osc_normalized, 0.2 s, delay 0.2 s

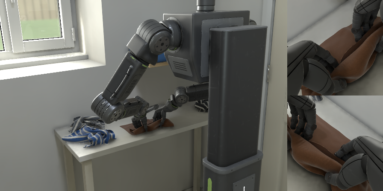R 438 -51 816, -3 27 -96, 98 21 3, 17, tips 13 29 103, 17 59 105, 4 59 105, -11 57 103, -23 73 92. L 436 35 815, -2 -27 -96, -98 20 -4, 18, tips 13 -24 104, 17 -54 105, 3 -55 105, -10 -51 102, -23 -52 92. Base. Camera -798 792 1420, 82 -50 -29, -53 -85 -3

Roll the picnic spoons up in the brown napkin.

[0.000, 0.000, 0.000, 0.000, 0.000, 0.000, 1.00, 0.006, 0.032, -0.012, 0.000, -0.018, 0.000, 0.000, -0.010, -0.005, 0.000, 0.000, 0.000, 0.000, 0.000, 0.000, 0.000, 0.000, 0.000, 0.000, 0.000, 0.000, 0.72, 0.000, -0.007, -0.005, 0.000, 0.006, -0.006, 0.000, 0.005, -0.007, 0.000, 0.000, 0.000, 0.000, 0.000, 0.000, 0.000, 0.000, 0.000]
